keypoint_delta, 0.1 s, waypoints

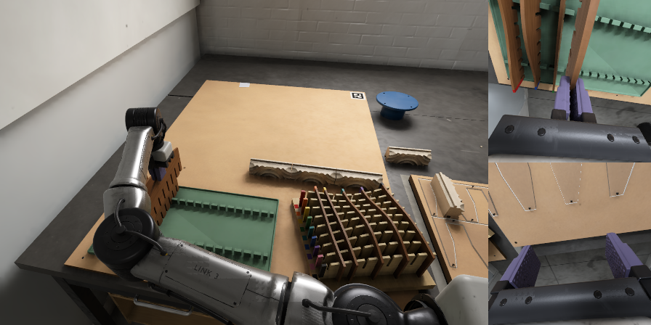R 803 536 358, 0 100 0, 98 0 -20, 94. L -250 540 601, 0 100 0, 98 0 -19, 6. Camera 756, 0 64 77, 100 1 0

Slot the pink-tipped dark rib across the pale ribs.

R500500500 L514484499494500501505500499
